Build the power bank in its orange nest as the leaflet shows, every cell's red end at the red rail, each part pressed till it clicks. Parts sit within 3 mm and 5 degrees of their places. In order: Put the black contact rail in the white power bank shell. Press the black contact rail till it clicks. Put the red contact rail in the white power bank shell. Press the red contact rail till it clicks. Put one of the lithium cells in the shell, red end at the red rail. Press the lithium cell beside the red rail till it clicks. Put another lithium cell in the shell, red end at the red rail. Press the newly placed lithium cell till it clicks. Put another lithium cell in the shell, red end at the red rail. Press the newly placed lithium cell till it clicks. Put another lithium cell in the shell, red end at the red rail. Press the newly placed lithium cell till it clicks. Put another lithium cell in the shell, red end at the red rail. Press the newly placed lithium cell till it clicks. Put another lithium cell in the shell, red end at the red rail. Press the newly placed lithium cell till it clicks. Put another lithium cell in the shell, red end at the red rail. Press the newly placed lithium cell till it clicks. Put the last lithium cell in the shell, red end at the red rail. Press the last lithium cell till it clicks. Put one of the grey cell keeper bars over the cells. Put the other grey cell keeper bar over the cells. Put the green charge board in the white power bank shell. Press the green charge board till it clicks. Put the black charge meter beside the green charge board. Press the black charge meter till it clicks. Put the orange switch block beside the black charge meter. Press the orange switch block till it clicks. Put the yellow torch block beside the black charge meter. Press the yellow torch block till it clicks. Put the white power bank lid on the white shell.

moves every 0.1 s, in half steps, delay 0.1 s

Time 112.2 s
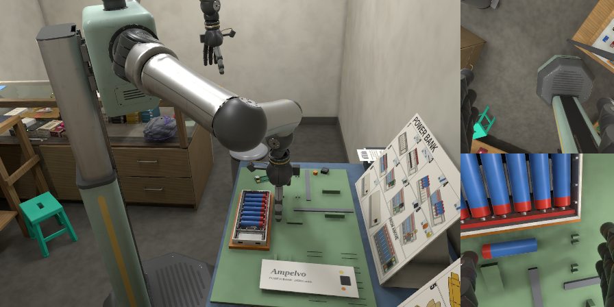C530 R527672474502599514516486598126t500424645i523574647m500574647r477574647e499574400 L478610618499600500533500406126t500576645i523426647m500426647r477426647e415505644

R499484502
R499492502
hold
hold
R498498499
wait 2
R501496494499472497500t500504500i500497500m500497500r500496500
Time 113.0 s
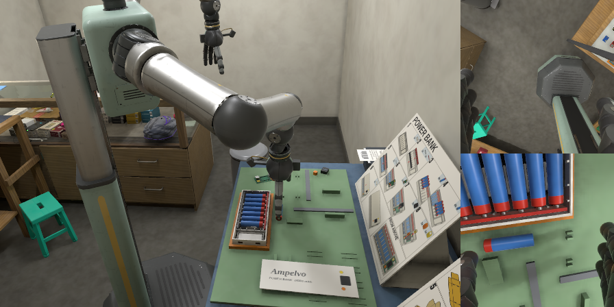C530 R527669474502599514517486598126t500424645i523574647m500574647r477574647e500573400 L478610618499600500533500406126t500576645i523426647m500426647r477426647e415505644

R504496489498442495500t500507500i500493500m500493500r500493500
R505496487497432494500t500509500i500490500m500490500r500491500e505492503
R503496486497430494500t500510500i500490500m500490500r500490500e505492503
R503496486497432494500t500509500i500490500m500490500r500490500e505492503
R503498486496432495500t500507499i500490499m500490499r500489499
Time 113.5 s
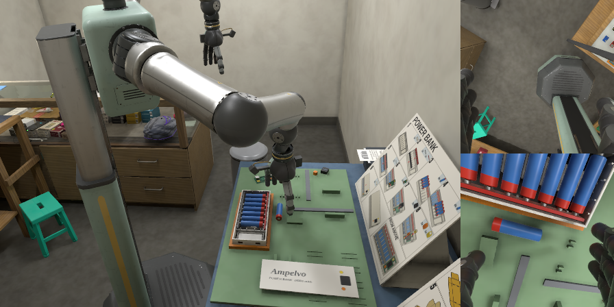C530 R528668472500599513476488596115t500432646i523565647m500565647r477565647e500571400 L478610618499600500533500406126t500576645i523426647m500426647r477426647e415505644

R505498487494430494500t500506499i500489499m500489499r500489499
R505500487492430493500t500506499i500489500m500489500r500489500
R505502487492432493500t500507499i500489500m500489500r500489500
R504502489491432495500t500508499i500489500m500489500r500489500
R501502489493438496500t500509500i500489500m500488500r500488500
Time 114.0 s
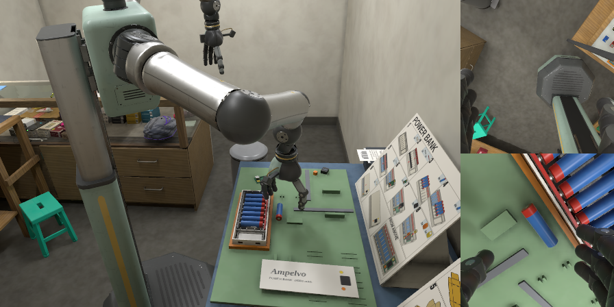C530 R530669468499600507418495558086t500444645i523548647m500548646r477547646e501570401 L478610618499600500533500406126t500576645i523426647m500426647r477426647e415505644

R501502489493448496500t500510500i500488500m500488500r500488500
R502500492495464497500t500510500i500488500m500488500r500488500
R500498496496478500500t500510500i500488500m500488500r500488500
Rt500510500i500488500m500488500r500488500
R498500499500496500500t500510500i500490500m500490500r500494500
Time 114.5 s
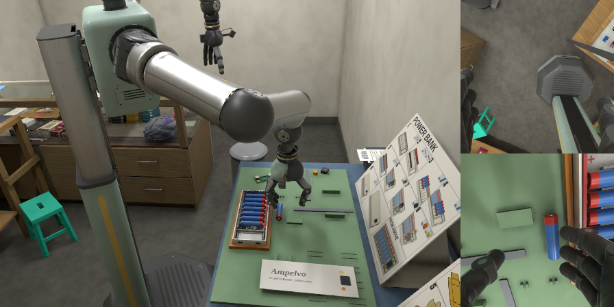C530 R531669465500600501402499519056t500456645i523531647m500530646r477530646e503571403 L478610618499600500533500406126t500576645i523426647m500426647r477426647e415505644

Rt500511500i500495500m500495500r500495500
Rt500512500i500497500m500497500r500496500
Rt500512500r500497500
Rt500501500r500499500
Rt500503499i500497500m500497500r500497500
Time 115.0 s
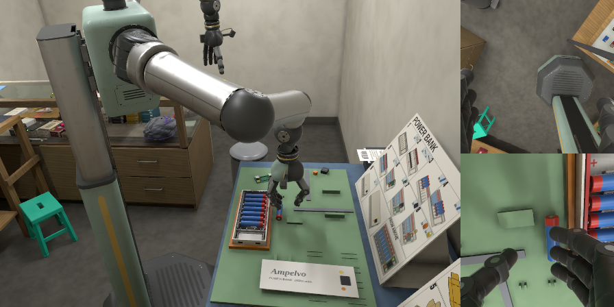C530 R531669465499600501402499518032t500471645i523521646m500521646r477521646e503571403 L478610618499600500533500406126t500576645i523426647m500426647r477426647e415505644

Rt500502500i500499500m500499500r500499500
Rt500505500
Rm500501500r500501500
Rt500501500m500501500r500500501
Rt500504498i500498499m500498499r500498499
Rt500500501i500501500m500501500r500501500
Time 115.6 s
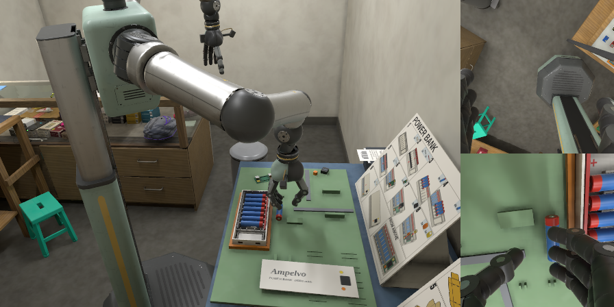C530 R531669465499600501402499518026t500476645i523520646m500520646r477520646e503571403 L478610618499600500533500406126t500576645i523426647m500426647r477426647e415505644

Rt500503500i500499500m500499500r500499500
Rt500505499i500498500m500498500r500498500
Rt500501500i500501500m500501500r500501500
hold
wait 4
R486510504
